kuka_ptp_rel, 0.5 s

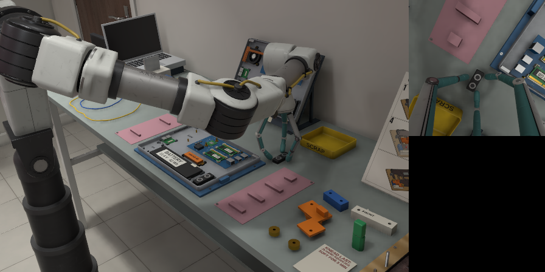R joints 63 31 -63 65 -117 91 110, 634 -179 16, 0 0 -100, -14 99 0, 45, tips 0 -29 200, 25 15 200, -25 15 199. Torso joints 428. Base. Camera -90 -1066 680, 42 78 -46, 86 -51 -8

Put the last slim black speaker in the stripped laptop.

PTP_REL {A1 -0.03, A2 -0.05, A3 -0.03, A4 -0.15, A5 -0.03, A6 -0.11, A7 -0.07}
GRIP(22.5)
SET_thumb({thumb_x 0.0, thumb_y 14.7, thumb_z 0.0})
SET_index({index_x -12.0, index_y -6.1, index_z 0.0})
SET_middle({middle_x 10.5, middle_y -6.4, middle_z -0.2})
